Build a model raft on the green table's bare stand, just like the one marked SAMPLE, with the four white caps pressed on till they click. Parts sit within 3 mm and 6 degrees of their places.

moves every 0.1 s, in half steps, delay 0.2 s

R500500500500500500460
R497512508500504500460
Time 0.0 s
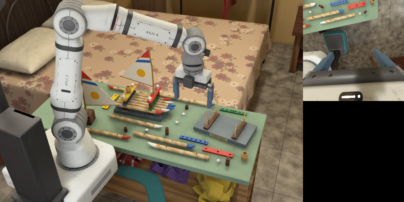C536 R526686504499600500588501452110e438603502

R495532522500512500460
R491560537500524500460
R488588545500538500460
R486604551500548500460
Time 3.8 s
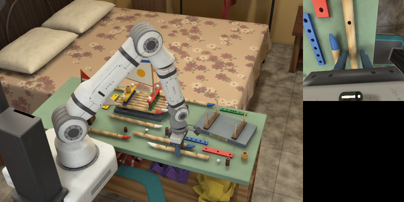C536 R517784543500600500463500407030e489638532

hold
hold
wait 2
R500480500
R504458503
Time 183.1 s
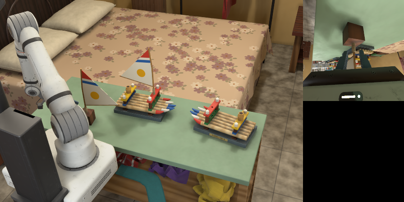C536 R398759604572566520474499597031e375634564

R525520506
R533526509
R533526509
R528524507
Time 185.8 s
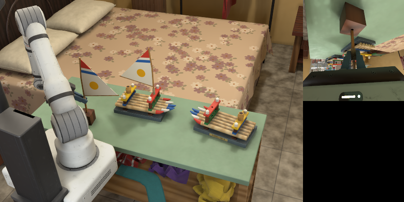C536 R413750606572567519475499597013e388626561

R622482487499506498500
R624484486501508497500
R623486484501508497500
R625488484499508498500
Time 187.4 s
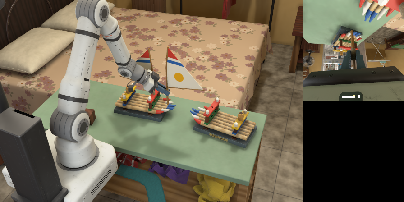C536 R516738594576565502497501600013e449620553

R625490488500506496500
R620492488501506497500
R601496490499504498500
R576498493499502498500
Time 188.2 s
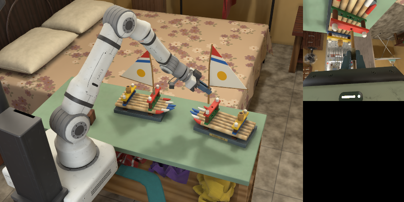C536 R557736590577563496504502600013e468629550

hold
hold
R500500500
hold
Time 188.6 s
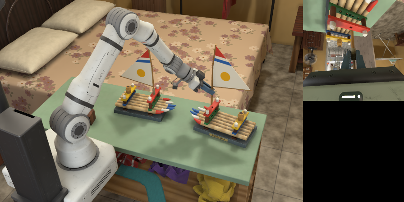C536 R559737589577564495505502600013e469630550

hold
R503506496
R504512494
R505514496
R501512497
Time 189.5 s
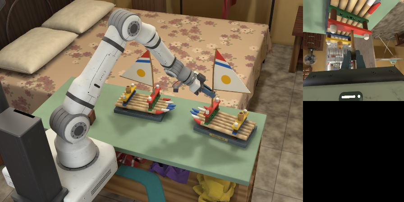C536 R560742589577564495505502600013e471633552

R499528498
R500534500
R500536500
R499534498
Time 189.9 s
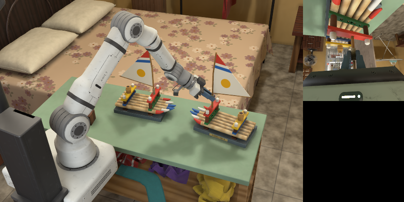C536 R560747589577563495505502600013e473636554

R502524499
R502516499
R502510499502500504500
R501506497505500506500
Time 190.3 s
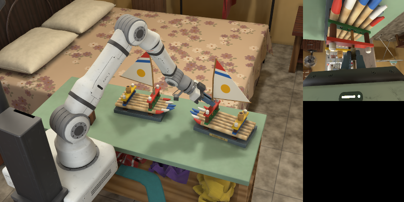C536 R560754588577564495504502600013e476640556

R501504497
R502500499501500502500
hold
hold
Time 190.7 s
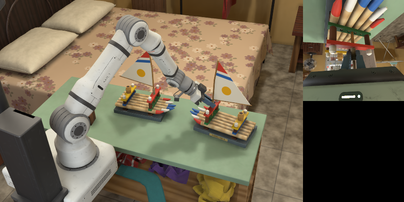C536 R561754588575566496504500600013e476640555

R499500498500500500516
hold
hold
hold
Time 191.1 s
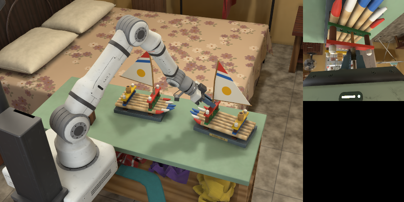C536 R561754588575566496505500600018e477640555

hold
hold
R498496501
R483484501
R463466502
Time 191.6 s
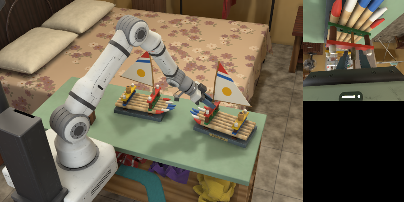C536 R560754588575566496505500600029e476639555

R446438503
R440416504500500500522
R442408503
R448410502
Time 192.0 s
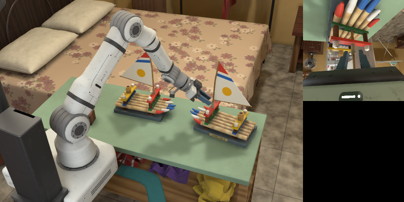C536 R552744589575566497504500600029e467629551

R461426501
R472446502
R483466501500500500500
R489480501
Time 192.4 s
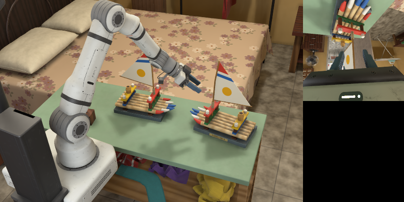C536 R542727589575566496505500600051e455619545

hold
R502500499
hold
hold
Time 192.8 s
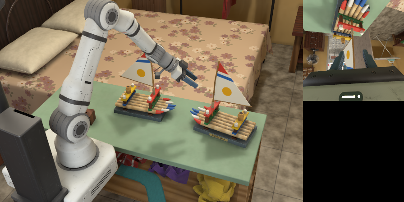C536 R540723589575566496504500600051e454617543

R500500500
hold
hold
hold
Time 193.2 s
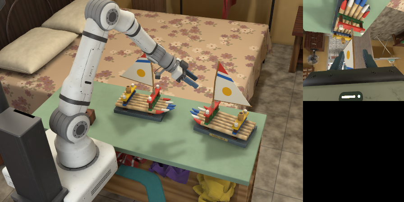C536 R540724589575566496504500600051e454617543

hold
hold
hold
hold
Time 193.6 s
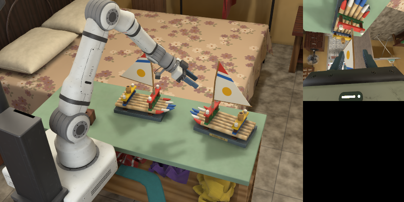C536 R540724589575566496504500600051e454617543

hold
hold
hold
hold
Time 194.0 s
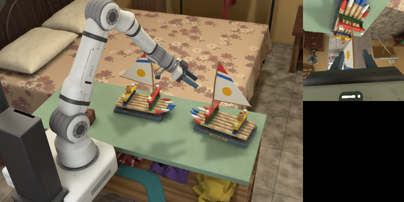C536 R540724589575566496504500600051e454617543

done
